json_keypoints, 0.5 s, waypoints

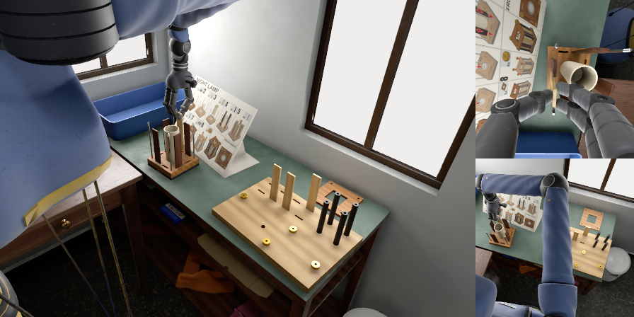R 740 191 975, -7 1 -100, -99 14 7, 0, tips 0 -13 175, 15 10 177, -15 10 177. Camera -178 -670 1611, 70 44 -56, 56 -83 5
{"arm": {"points": [748.6, 189.1, 1094.6, 750.0, 189.3, 974.2, 730.0, 192.2, 975.7], "thumb": [0.0, -12.6, 175.4], "index": [15.2, 10.0, 177.3], "middle": [-15.2, 10.3, 177.3]}}

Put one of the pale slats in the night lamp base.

{"arm": {"points": [748.0, 190.6, 1086.6, 748.7, 191.0, 966.2, 729.0, 193.9, 967.7], "thumb": [0.0, 3.3, 167.7], "index": [15.2, -2.1, 171.9], "middle": [-15.2, -1.9, 171.3]}}
